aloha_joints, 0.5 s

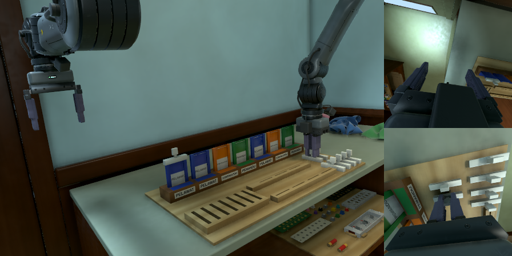R joints 36 53 -96 64 -31 -7 9, 314 -467 37, 0 0 -100, -100 1 0, 16. L joints 16 1 3 83 2 -100 -5, 526 277 259, 0 0 -100, 0 -100 0, 94. Torso joints 692. Base. Camera -225 380 349, 82 -54 -20, -56 -82 -9
[0.285, 0.021, 0.047, 1.452, 0.044, -1.738, -0.094, 1.00, 0.623, 0.926, -1.675, 1.114, -0.543, -0.127, 0.155, 0.17, 0.692, 0.000, 0.000, 0.000]

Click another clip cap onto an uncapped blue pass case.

[0.285, 0.022, 0.048, 1.452, 0.043, -1.738, -0.095, 1.00, 0.646, 0.987, -1.625, 1.280, -0.617, -0.224, 0.285, 0.00, 0.692, 0.000, 0.000, 0.000]
